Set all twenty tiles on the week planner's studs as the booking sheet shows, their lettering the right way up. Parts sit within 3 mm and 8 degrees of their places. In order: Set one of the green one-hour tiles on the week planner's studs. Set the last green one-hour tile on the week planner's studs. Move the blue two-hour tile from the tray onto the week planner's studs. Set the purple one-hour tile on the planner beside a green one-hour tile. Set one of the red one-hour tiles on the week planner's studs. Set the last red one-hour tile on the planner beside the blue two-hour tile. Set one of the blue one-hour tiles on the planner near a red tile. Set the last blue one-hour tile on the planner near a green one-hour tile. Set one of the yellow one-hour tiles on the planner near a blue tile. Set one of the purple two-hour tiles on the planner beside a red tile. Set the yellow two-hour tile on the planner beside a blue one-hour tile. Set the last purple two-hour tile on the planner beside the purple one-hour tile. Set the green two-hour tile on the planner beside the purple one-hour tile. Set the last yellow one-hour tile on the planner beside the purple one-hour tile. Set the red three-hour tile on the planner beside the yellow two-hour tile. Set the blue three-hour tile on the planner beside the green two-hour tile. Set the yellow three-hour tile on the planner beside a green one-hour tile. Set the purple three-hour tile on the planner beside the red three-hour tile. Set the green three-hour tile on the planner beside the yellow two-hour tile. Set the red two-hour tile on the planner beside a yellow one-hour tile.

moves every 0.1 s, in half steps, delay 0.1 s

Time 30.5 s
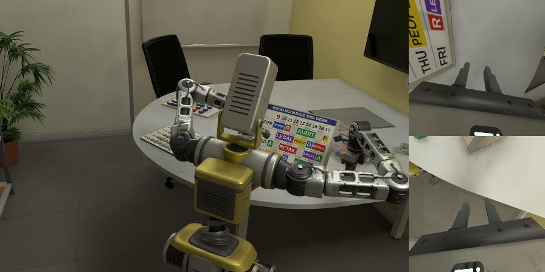C526 R652699571500600500567500574035e658662501 L557707616500600501432500427033e487636635

L604500416500502498500e624494471
L606500418e620500459
L606500418e616504448
L602504418e608512444
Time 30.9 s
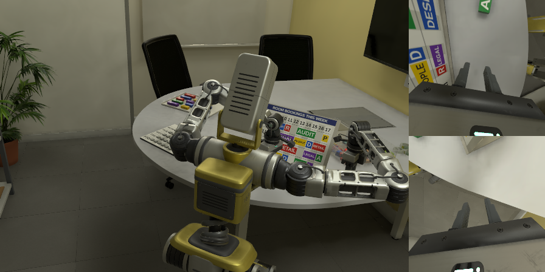C526 R652700571500600500567500574035e659662501 L580708598500600501432500427033e514634629

L596516424e600520440
L580528436
L552538460
R500500500 L528538482
